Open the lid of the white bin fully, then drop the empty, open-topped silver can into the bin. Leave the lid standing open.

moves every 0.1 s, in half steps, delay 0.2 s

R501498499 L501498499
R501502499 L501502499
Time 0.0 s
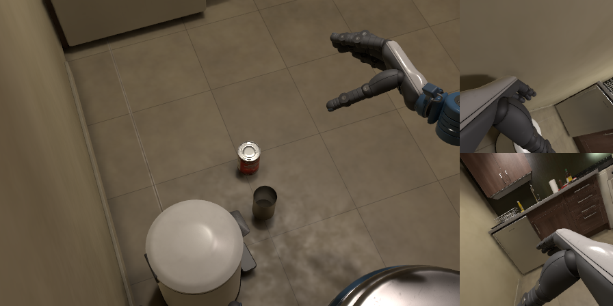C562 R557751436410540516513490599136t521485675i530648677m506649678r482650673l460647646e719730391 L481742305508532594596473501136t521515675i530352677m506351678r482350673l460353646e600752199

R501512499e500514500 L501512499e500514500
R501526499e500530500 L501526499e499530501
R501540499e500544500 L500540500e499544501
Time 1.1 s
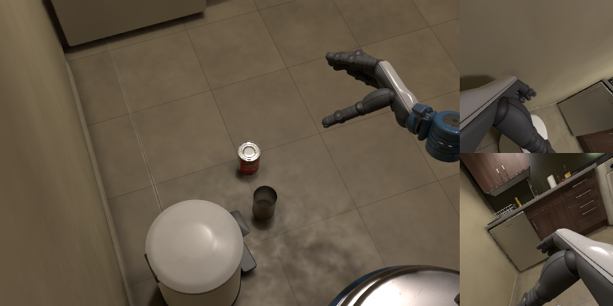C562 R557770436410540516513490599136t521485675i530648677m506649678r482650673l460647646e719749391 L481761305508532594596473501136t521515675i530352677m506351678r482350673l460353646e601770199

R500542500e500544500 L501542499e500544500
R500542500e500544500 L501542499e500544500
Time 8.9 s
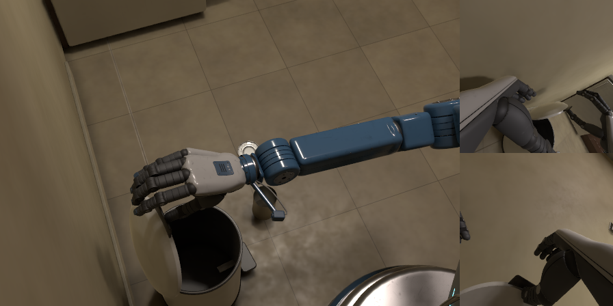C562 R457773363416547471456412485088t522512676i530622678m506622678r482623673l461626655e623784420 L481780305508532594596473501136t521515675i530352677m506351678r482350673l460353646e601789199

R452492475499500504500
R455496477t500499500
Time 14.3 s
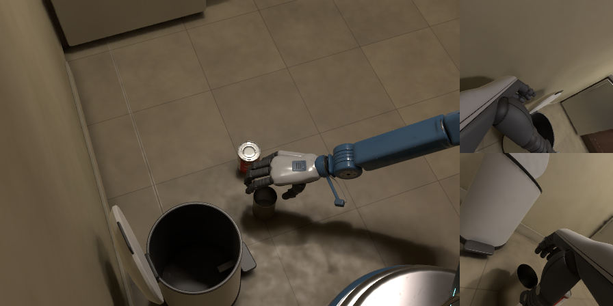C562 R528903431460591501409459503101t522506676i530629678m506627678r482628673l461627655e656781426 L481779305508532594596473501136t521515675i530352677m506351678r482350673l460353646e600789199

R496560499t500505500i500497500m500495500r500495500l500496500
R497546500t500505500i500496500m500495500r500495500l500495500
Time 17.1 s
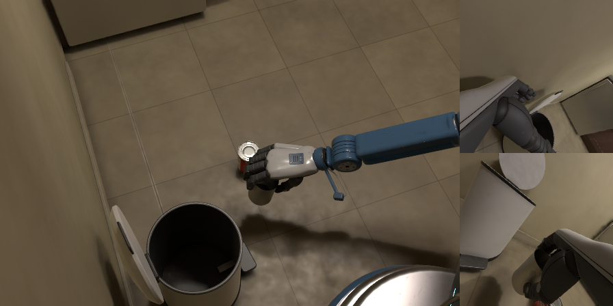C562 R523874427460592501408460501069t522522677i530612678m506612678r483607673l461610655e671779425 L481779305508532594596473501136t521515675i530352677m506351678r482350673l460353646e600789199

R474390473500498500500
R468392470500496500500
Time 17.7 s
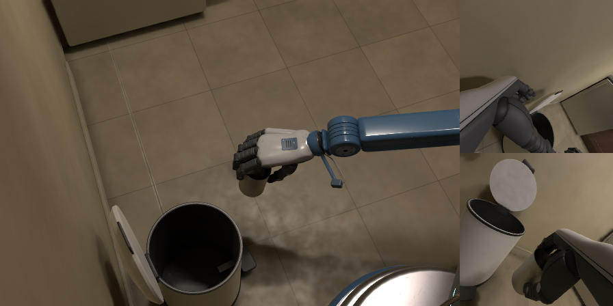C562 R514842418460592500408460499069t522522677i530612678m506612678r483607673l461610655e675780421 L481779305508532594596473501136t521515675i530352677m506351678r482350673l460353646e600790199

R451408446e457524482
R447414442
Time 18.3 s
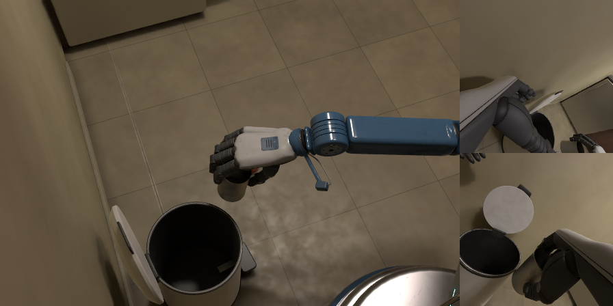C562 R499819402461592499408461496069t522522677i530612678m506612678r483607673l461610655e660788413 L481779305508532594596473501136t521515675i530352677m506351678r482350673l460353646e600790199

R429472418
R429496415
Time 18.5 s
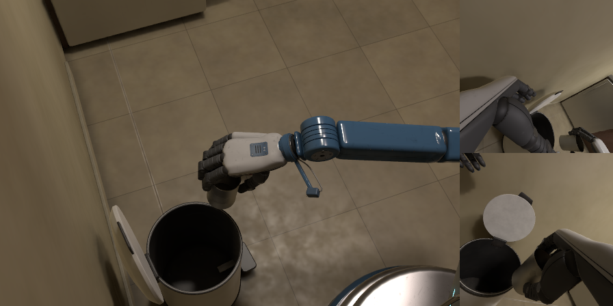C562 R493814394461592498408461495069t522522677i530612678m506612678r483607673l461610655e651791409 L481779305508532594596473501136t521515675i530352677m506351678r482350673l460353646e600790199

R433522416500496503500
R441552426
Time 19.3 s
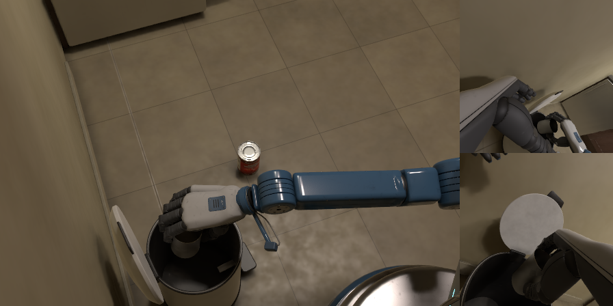C562 R472839370461592497408461492069t522522677i530612678m506612678r483607673l461610655e633798390 L481779305508532594596473501136t521515675i530352677m506351678r482350673l460353646e600790199

R504522501
hold
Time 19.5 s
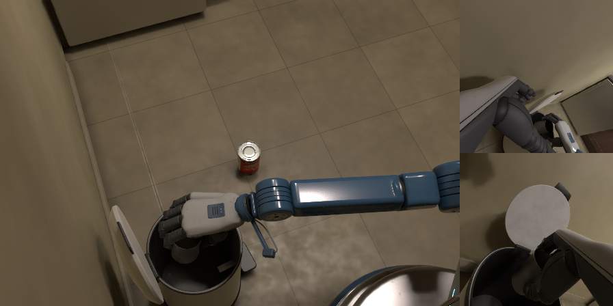C562 R472842370461592497408461492069t522522677i530612678m506612678r483607673l461610655e633798389 L481779305508532594596473501136t521515675i530352677m506351678r482350673l460353646e600790199

Rt502516498i499494499
hold
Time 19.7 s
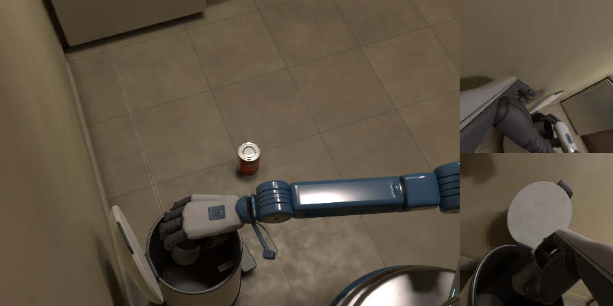C562 R472843370461592497408460492069t522522677i530612678m506612678r483607673l461610655e633798389 L481779305508532594596473501136t521515675i530352677m506351678r482350673l460353646e600790199

hold
hold
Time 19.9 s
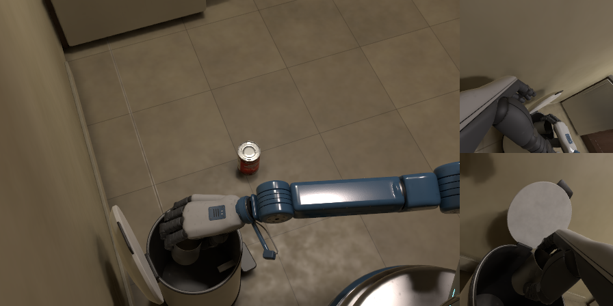C562 R472843370461592497408460492069t523522677i530612678m506612678r483607673l461610655e633798389 L481779305508532594596473501136t521515675i530352677m506351678r482350673l460353646e600790199

hold
R503498503t499515498i499494500
hold
R501498501
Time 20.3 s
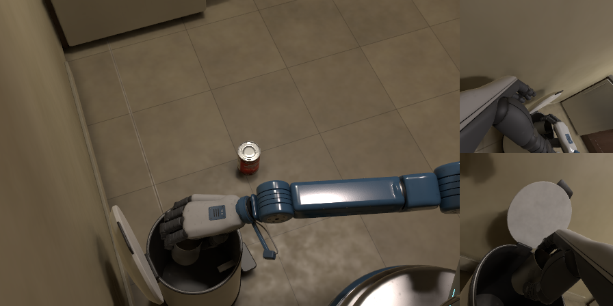C562 R472843370461592497408460492069t523522677i530612678m506612678r483607673l461610655e633798389 L481779305508532594596473501136t521515675i530352677m506351678r482350673l460353646e600790199

hold
hold
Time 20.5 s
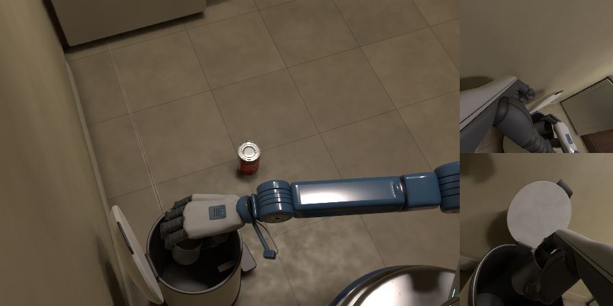C562 R472843370461592497408460492069t523522677i530612678m506612678r483607673l461610655e634798389 L481779305508532594596473501136t521515675i530352677m506351678r482350673l460353646e600790199

R500494500t500508499i500497500m500496499
R500490500t501500500i500499500m500499500
R501484501t500499500i500501500m500501500r500501500l500501500
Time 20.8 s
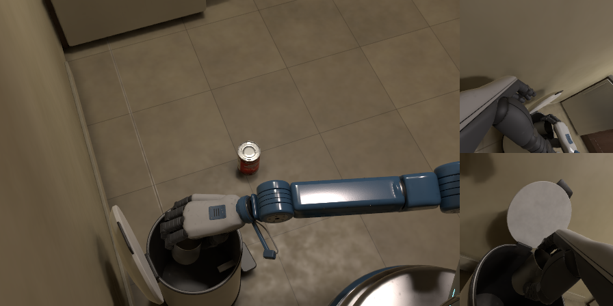C562 R472843370461592497408461492069t523522677i530612678m506612678r483607673l461610655e633798389 L481779305508532594596473501136t521515675i530352677m506351678r482350673l460353646e600790199

R503478500
R504464501t500499500i500502500m500502500r500502500l500502500
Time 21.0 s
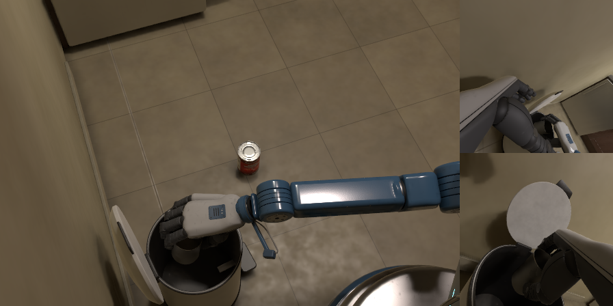C562 R472842370461592497408461492071t523521677i530613678m506612678r483607673l461610655e633798389 L481779305508532594596473501136t521515675i530352677m506351678r482350673l460353646e600790199

R507450504t500498500i500502500m500502500r500503500l500503500
R512422511t499495500i500505500m500505500r500509500l500509500
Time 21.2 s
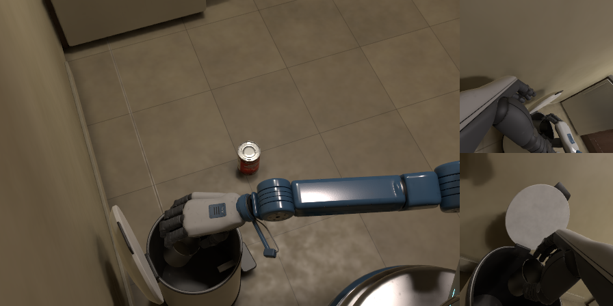C562 R473839370461592497408460492071t523521677i530613678m506613678r483608673l461611655e634798389 L481779305508532594596473501136t521515675i530352677m506351678r482350673l460353646e600790199

R518404519t499492500i500508500m500507500r500512500l500511500
R525396537t499490500i500510500m500509500r500513500l500512500
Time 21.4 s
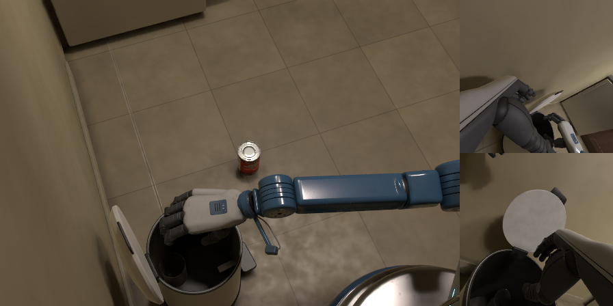C562 R474832371460592497409460492076t523518677i530615678m506615678r483612673l461615655e634798391 L481779305508532594596473501136t521515675i530352677m506351678r482350673l460353646e600790199

R533408558t499489500i500511500m500510500r500512500l501507500
R537424578t499489500i500511500m500511500r500511500l501506499e521478569
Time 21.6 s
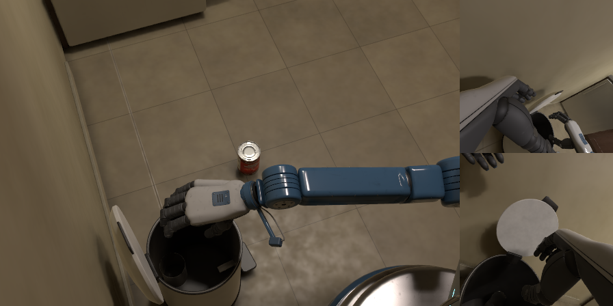C562 R476822374460592497409460492088t522512677i530622678m506621678r483621673l461624655e636797394 L481779305508532594596473501136t521515675i530352677m506351678r482350673l460353646e600790199

R540442592500500497500t500492500r500508500l500508497
R542456599i500503500
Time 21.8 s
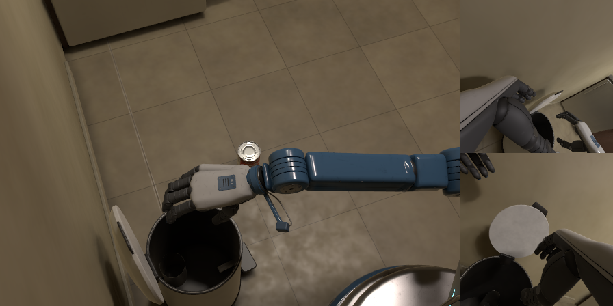C562 R480814382460592497409460492102t521505677i530630678m506628678r482629673l462628655e638795401 L481779305508532594596473501136t521515675i530352677m506351678r482350673l460353646e600790199

R542466599t500498500
R533474582
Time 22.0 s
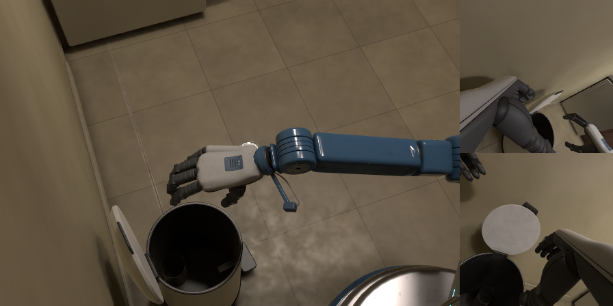C562 R484809391461592497408461492109t521501677i530633678m506631678r482632673l461634652e641792409 L481779305508532594596473501136t521515675i530352677m506351678r482350673l460353646e600789199

R523480557
R512488531
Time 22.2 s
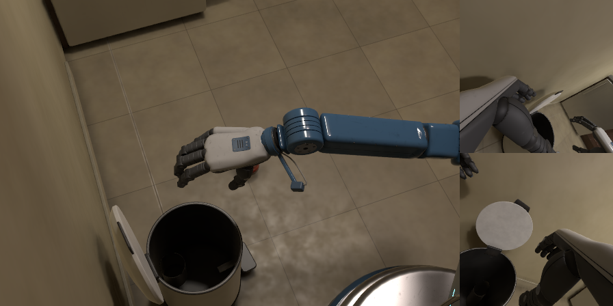C562 R488807400461592497408461492110t521500677i530633678m506632678r482633673l461635652e645788416 L481779305508532594596473501136t521515675i530352677m506351678r482350673l460353646e600789199

hold
hold
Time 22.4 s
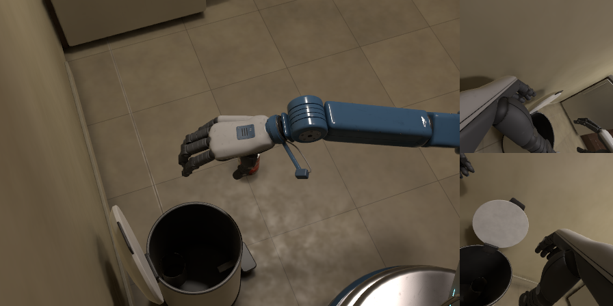C562 R489805404461592497408461492110t521500677i530633678m506632678r482633673l461635652e647786420 L481779305508532594596473501136t521515675i530352677m506351678r482350673l460353646e600789199

hold
hold
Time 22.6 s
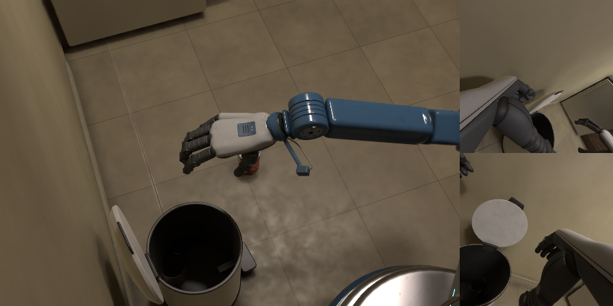C562 R489805404461592497408461492110t521500677i530633678m506632678r482633673l461635652e647786420 L481779305508532594596473501136t521515675i530352677m506351678r482350673l460353646e600790199

hold
hold
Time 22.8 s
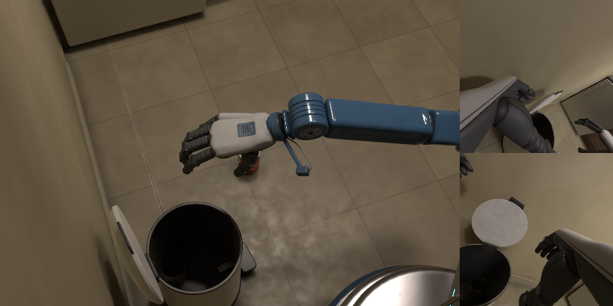C562 R489805404461592497408461492110t521500677i530633678m506632678r482633673l461635652e647786420 L481779305508532594596473501136t521515675i530352677m506351678r482350673l460353646e600790199

hold
hold
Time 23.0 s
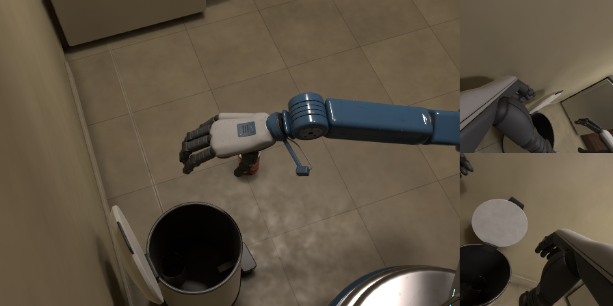C562 R489805404461592497408461492110t521500677i530633678m506632678r482633673l461635652e647786420 L481779305508532594596473501136t521515675i530352677m506351678r482350673l460353646e600790199

hold
hold
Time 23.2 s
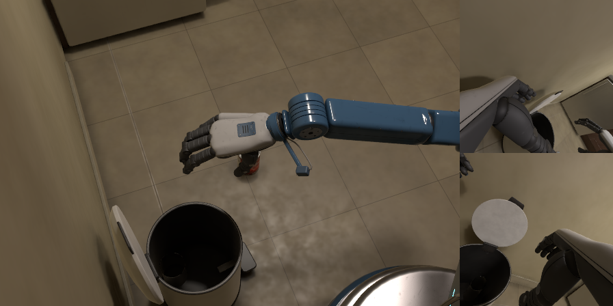C562 R489805404461592497408461492110t521500677i530633678m506632678r482633673l461635652e647786420 L481779305508532594596473501136t521515675i530352677m506351678r482350673l460353646e600790199

done
